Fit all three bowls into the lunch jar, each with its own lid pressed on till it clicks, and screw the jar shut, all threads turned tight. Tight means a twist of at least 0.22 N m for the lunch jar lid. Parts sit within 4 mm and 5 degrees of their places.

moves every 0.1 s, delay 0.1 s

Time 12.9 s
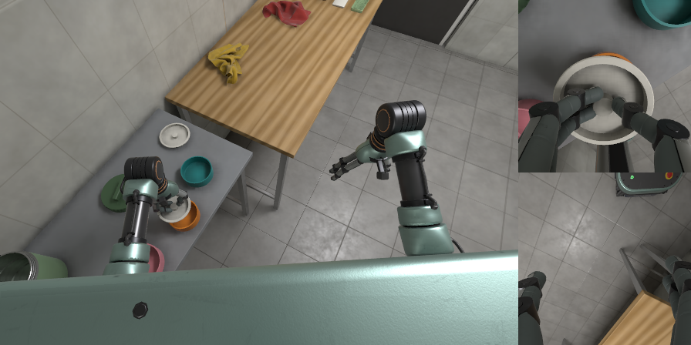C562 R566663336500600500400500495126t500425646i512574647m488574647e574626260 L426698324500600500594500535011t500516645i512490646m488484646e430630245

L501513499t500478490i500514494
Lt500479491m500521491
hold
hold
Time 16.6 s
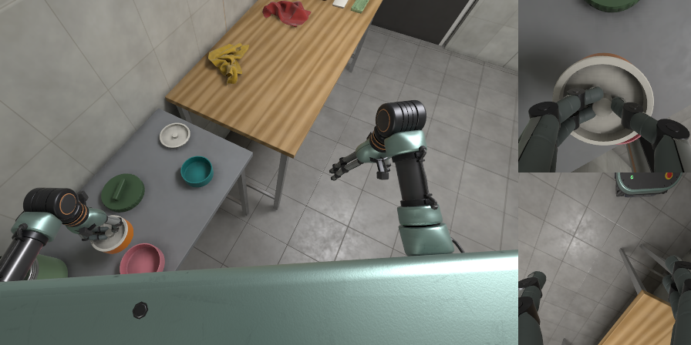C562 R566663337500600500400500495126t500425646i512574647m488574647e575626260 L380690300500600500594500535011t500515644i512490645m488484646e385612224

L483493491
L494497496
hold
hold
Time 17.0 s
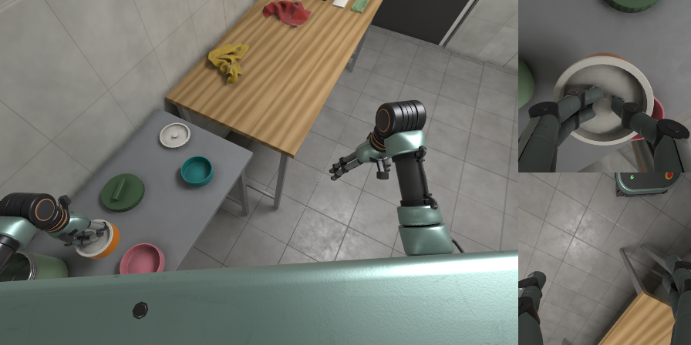C562 R566663337500600500400500495126t500425646i512574647m488574647e575626260 L373688297500600500594500535011t500515644i512490645m488484646e376603222

hold
hold
L502499500
L504499501 B500501502
L506498503500501500500 B501502505
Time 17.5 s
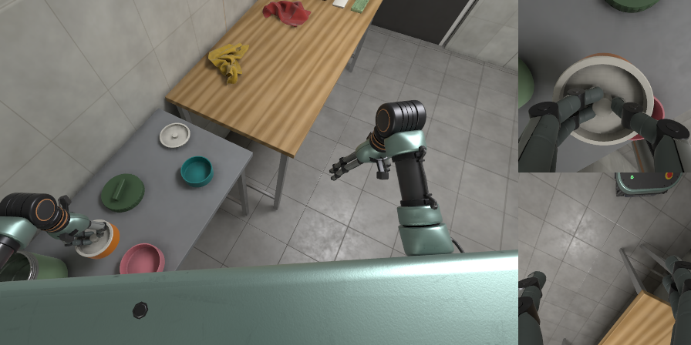C562 R566663337500600500400500495126t500425646i512574647m488574647e575626260 L374688297500600500594500535011t500515644i512490645m488484646e376603222

L508498505500502500500 B502504509
L511499507500503500500 B502505511
L513500508500503500500 B502506513
L516500510500503500500 B503507516
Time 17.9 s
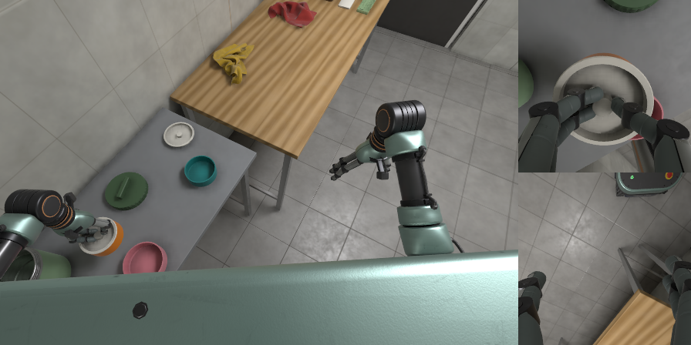C562 R566663337500600500400500495126t500425646i512574647m488574647e574626260 L376688299500600500595500533011t500515644i512490645m488484646e378607223

L518499510500504500500 B503508518
L521499512500504500500 B503509520
L522499513500504500500 B503509521
L523499513500504500500 B504510523
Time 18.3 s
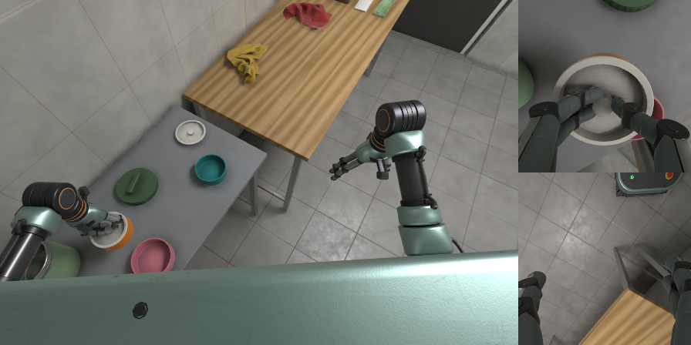C562 R566663337500600500400500495126t500425646i512574647m488574647e575626260 L384688304500600500596500528011t500515644i512490645m488484646e386613226

L524499513500505500500 B504510523
L526499513500505500500 B504511524
L525499513501505500500 B504510524
L526498511501505500500 B504510524
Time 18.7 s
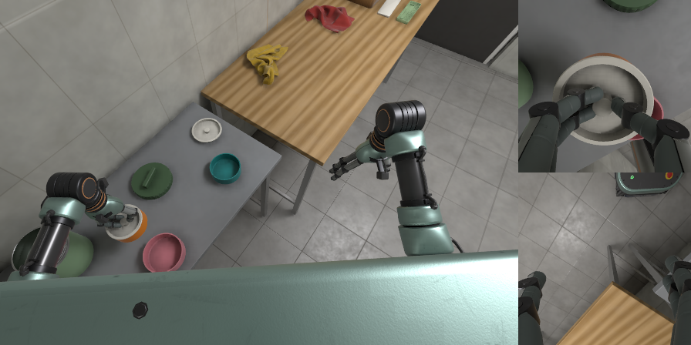C562 R566663337500600500400500495126t500425646i512574647m488574647e575626260 L394688309500600499598500521011t500515644i512490645m488484646e396621230

L526498510500505500500 B504510524
L525499511500505500500 B504510523
L524499510500504500500i500522489m500527487 B504510522
L522499509500504500500 B504509521
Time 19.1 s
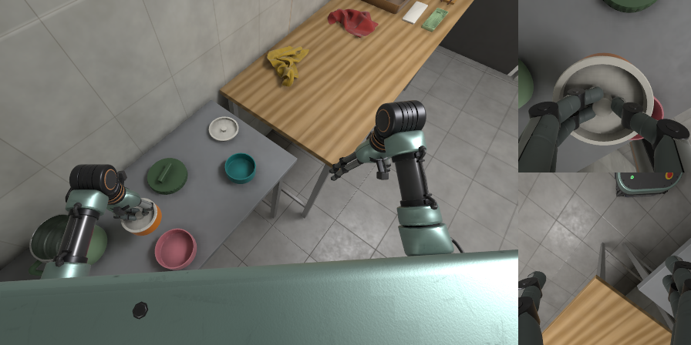C562 R566663337500600500400500495126t500425646i512574647m488574647e574626260 L404688315500600500599500514011t500515644i512490645m488484646e407626235

L521499507500504500500 B503508519
L519499506500503500500 B503507517
L516499505500503500500 B503506514
L514498504 B502506513
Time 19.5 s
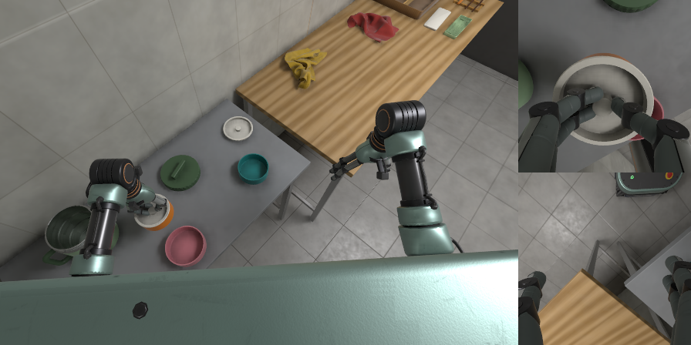C562 R566663336500600500400500495126t500425646i512574647m488574647e575626260 L413688318500600500600500509011t500515644i512490646m488484646e417629238

L511499503500502500500 B502505510
L508499502 B501503507
L504499500 B501501504
hold
